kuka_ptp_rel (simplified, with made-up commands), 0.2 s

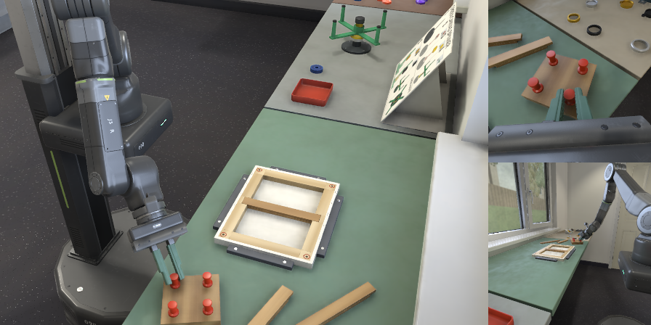R joints 57 56 91 140 20 27, 475 -460 49, 58 -49 -65, -64 -77 0, 16. Torso joints 484. Base. Camera 858 -1033 856, -29 74 -61, 93 36 -1

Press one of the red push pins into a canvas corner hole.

PTP_REL {A1 -0.27, A2 -1.95, A3 -0.46, A4 -6.36, A5 -1.51, A6 6.11}
GRIP(0.0)
